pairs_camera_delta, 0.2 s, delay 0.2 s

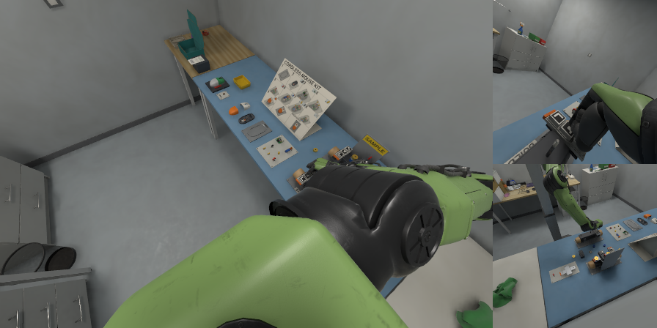R 299 47 784, -33 35 88, -76 -65 -2, 0, tips 21 44 80, 17 49 125, 6 43 75, -10 40 66. Base. Camera 838, 0 -48 -88

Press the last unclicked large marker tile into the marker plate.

position x=-23 y=+15 z=-6 rotation rx=+0.1 ry=-0.8 rz=-1.7 thumb thumb_x=+0 thumb_y=+0 thumb_z=+0 index index_x=+0 index_y=-3 index_z=+0 middle middle_x=+0 middle_y=+0 middle_z=+0 ring ring_x=+0 ring_y=+0 ring_z=+1
